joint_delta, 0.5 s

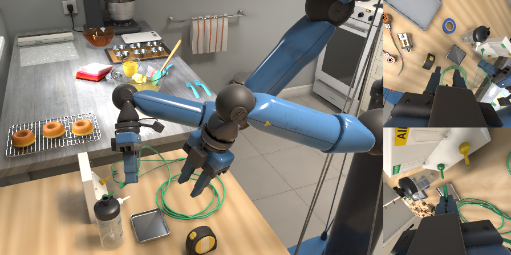R joints 53 29 79 39 -107 17, 493 -540 919, 45 41 -79, -70 -39 -60, 8. L joints -50 52 60 4 -90 40, 515 -333 1017, 18 -33 -93, -21 -93 29, 32. Torso joints 673. Camera 1007 0 1536, -70 -47 -53, -56 83 0

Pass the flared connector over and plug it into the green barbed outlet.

R498506486497510493492 L500500500500500500500
